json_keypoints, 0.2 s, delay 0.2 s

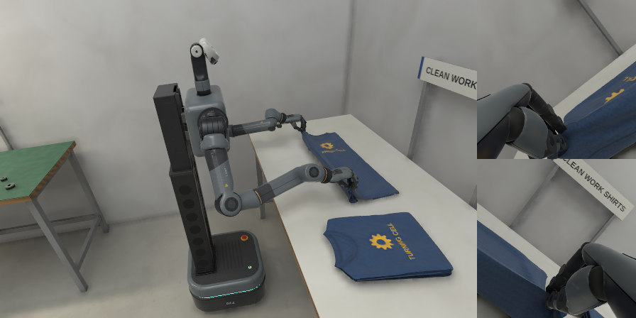R 610 -295 885, 51 2 -86, 86 2 51, 0, tips 16 37 125, 24 52 125, 6 53 125, -13 48 121. L 596 304 886, 51 2 -86, -86 -2 -51, 0, tips 16 -36 124, 24 -52 125, 6 -53 126, -13 -48 121. Base. Camera 94 -1243 1655, 5 86 -51, 99 -12 -11
{"right": {"points": [549.0, -297.8, 988.7, 601.6, -295.6, 880.3, 618.7, -295.1, 890.5], "thumb": [16.1, 36.8, 124.9], "index": [23.9, 51.6, 125.3], "middle": [5.6, 53.2, 125.4], "ring": [-12.6, 48.0, 121.2]}, "left": {"points": [534.0, 302.6, 988.4, 587.1, 304.3, 880.4, 604.5, 304.6, 890.8], "thumb": [16.0, -35.8, 124.4], "index": [23.9, -52.3, 125.4], "middle": [5.6, -52.9, 125.7], "ring": [-12.6, -47.6, 120.9]}, "base": [0.0, 0.0, 0.000]}

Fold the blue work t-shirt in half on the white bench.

{"right": {"points": [522.6, -299.5, 963.7, 577.3, -296.2, 856.4, 594.7, -295.8, 867.3], "thumb": [19.2, 61.3, 116.0], "index": [22.8, 38.5, 120.3], "middle": [5.6, 46.4, 122.2], "ring": [-12.7, 48.7, 121.2]}, "left": {"points": [507.8, 302.3, 963.7, 562.7, 304.1, 856.5, 579.7, 304.4, 867.1], "thumb": [19.1, -58.1, 116.3], "index": [22.9, -40.0, 120.3], "middle": [5.6, -45.1, 121.9], "ring": [-13.1, -48.1, 120.8]}, "base": [0.1, 0.0, 0.000]}
